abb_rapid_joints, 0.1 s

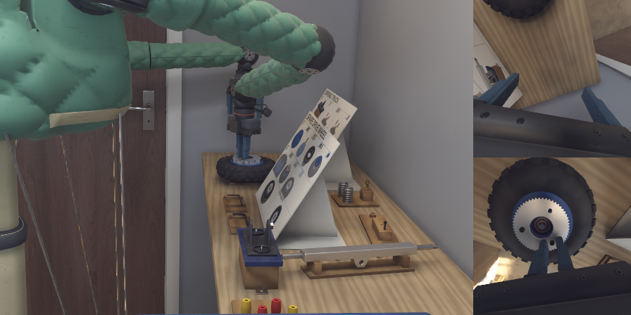R joints 75 -3 -106 71 80 -71 -109, 737 277 94, 0 0 -100, 12 -99 0, 15. L joints 52 47 -50 76 63 -92 44, 886 488 181, 0 0 -100, -41 91 0, 110. Torso joints 920. Base. Camera -413 -1347 591, 55 80 -25, 83 -56 3
T_ROB_R: MoveAbsJ [75.4,-2.7,-105.5,71.4,79.5,-71.5,-109.2], vmax, fine, tool0;
T_ROB_R: g_MoveTo 15.0;
T_ROB_L: MoveAbsJ [51.6,46.9,-50.3,76.0,62.8,-91.9,44.0], vmax, fine, tool0;
T_ROB_L: g_MoveTo 110.0;
Set_torso [920.5];
Set_base [0.0,0.0,0.0];

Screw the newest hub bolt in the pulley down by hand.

T_ROB_R: MoveAbsJ [75.6,-2.8,-106.1,71.4,80.0,-71.0,-128.4], vmax, fine, tool0;
T_ROB_L: MoveAbsJ [51.6,46.9,-50.3,76.0,62.8,-91.9,43.9], vmax, fine, tool0;
Set_torso [921.4];
